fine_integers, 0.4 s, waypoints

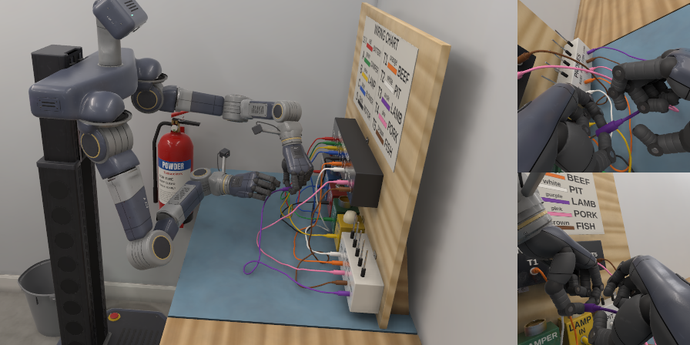R 529 -78 173, 95 9 -29, 26 -72 65, 11, tips 18 28 106, 18 65 108, 6 43 74, -10 40 66, -21 39 60. L 564 -66 159, -2 3 -100, -39 92 3, 0, tips 18 -36 105, 19 -56 107, 6 -45 62, -10 -43 55, -22 -42 50. Base. Camera 478 -1325 786, -1 91 -41, 100 4 7
52883,-7756,17273,20672,9102,15841,1113,1763,2815,10635,1793,6540,10814,582,4314,7389,-985,3997,6641,-2121,3940,5950,56388,-6605,15937,6252,-30691,-509,0,1791,-3604,10534,1946,-5610,10739,633,-4509,6227,-1016,-4333,5537,-2198,-4182,5043,0,0,0

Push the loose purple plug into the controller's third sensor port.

54289,-7902,16473,20694,9110,15884,1029,1753,2893,10628,1780,6520,10801,566,4347,7463,-990,4000,6620,-2094,3942,5952,56398,-6602,15913,6342,-30673,-492,0,1965,-4935,9718,2159,-4115,9739,633,-4511,6218,-1029,-4362,5515,-2127,-4096,5106,1,32,0
